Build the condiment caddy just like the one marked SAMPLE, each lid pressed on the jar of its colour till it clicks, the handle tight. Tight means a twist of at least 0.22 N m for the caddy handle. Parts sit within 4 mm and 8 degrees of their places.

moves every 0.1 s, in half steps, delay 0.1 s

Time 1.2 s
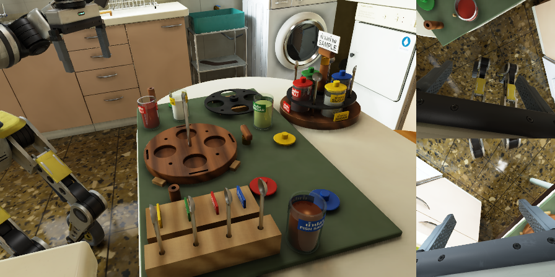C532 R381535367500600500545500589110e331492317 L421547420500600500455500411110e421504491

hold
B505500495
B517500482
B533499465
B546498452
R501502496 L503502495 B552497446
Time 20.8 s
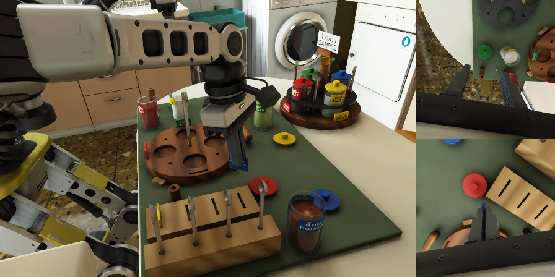C532 R509580354513599494455500411003e452511307 L470544455500600500506500400052e428507510

R500502548500420500500
R500500548500420500500
R500500546500422500500
R497500545500422500500
R497502545500420500500
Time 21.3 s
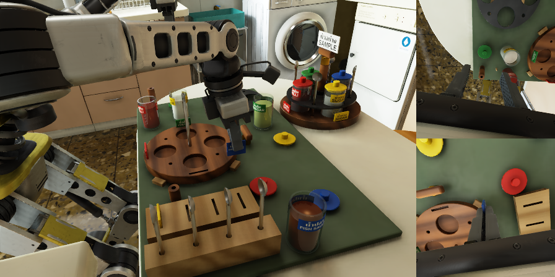C532 R509581367513599504528500404003e455514310 L470544455500600500506500400052e428507510

R498500547502420499500e513508521
R498500547502420499500
R497500545500420500500
R497502545500420500500
R497502545500420500500
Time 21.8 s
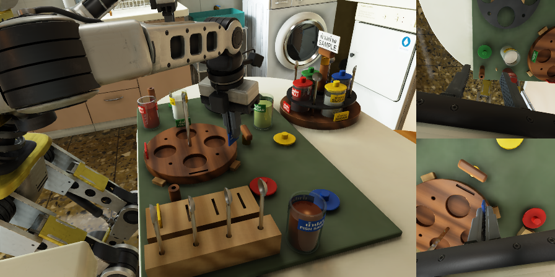C532 R508581380507599512586500449003e459518316 L470544455500600500506500400052e428507510

R495502544499420498500
R495506544499422498500
R497516537500432500500
R499524530500446500500
R499518517500470500500
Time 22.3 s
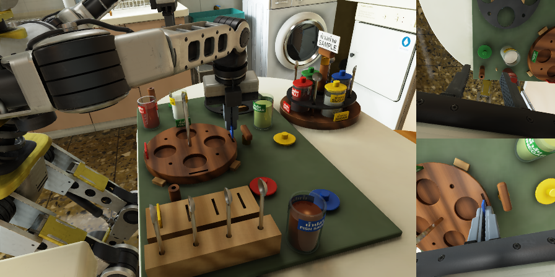C532 R507583391498599514599500515003e463523326 L470544455500600500506500400052e428507510

R499506504500490500500
hold
hold
R500508500
R500516500
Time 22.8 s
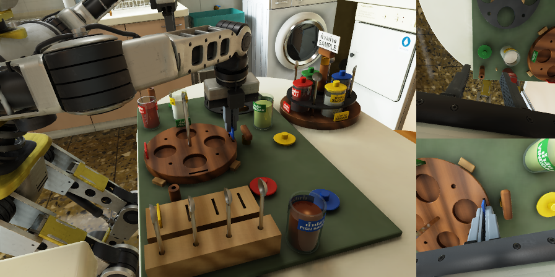C532 R507585392496599514597500524003e464525328 L470544455500600500506500400052e428507510

R500520500
R498518501
R500514500
R500504500
hold
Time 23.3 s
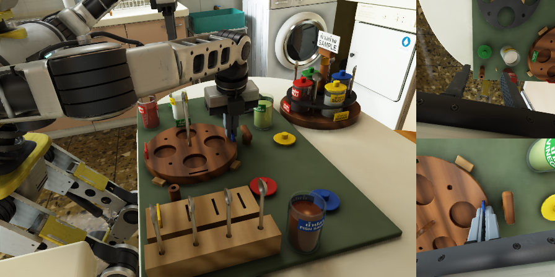C532 R507589392496599513597500524003e465527328 L470544455500600500506500400052e428507510

hold
R500500500502500499511
hold
R500500500500500500500
hold
R500494500
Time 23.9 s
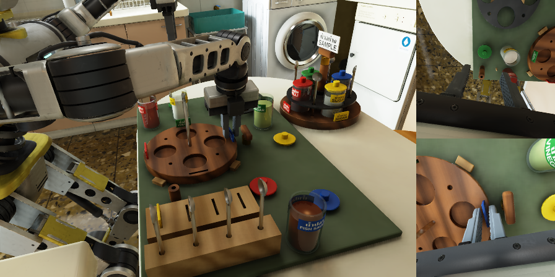C532 R507589392497599514597500524014e465527328 L470544455500600500506500400052e428507510

R500468500e496476499
R498444494
R483446472496500499500
R467464443491500499514
R457484423491500497500
